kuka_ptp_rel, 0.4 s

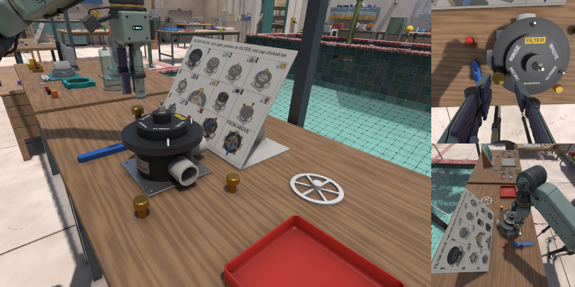R joints -70 112 58 106 58 112 133, 602 71 185, 0 0 -100, -3 -100 0, 37. Torso joints 568. Camera 395 -466 331, 56 69 -45, 79 -62 3

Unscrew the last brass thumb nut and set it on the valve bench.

PTP_REL {A1 -1.71, A2 -3.12, A3 2.42, A4 4.39, A5 2.50, A6 -2.99, A7 15.75}
GRIP(20.4)
SET_torso({t1 1.0})
